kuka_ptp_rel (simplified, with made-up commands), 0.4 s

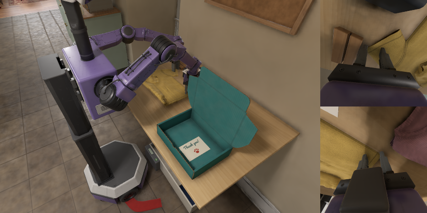R joints 127 0 14 80 0 -56 -11, 577 -166 15, 0 0 -100, 70 -71 0, 36. L joints 100 3 49 40 103 87 -73, 658 108 16, 0 0 -100, -97 -25 0, 36. Torso joints 719. Base. Camera -69 -839 795, 37 60 -71, 85 -53 0

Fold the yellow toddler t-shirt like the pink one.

R: PTP_REL {A1 -0.07, A2 -0.04, A3 -0.02, A4 0.02, A5 -0.04, A6 0.09, A7 -0.02}
R: GRIP(28.3)
L: PTP_REL {A1 0.15, A2 0.20, A3 0.05, A4 0.58, A5 -0.01, A6 -0.25, A7 0.38}
L: GRIP(27.9)
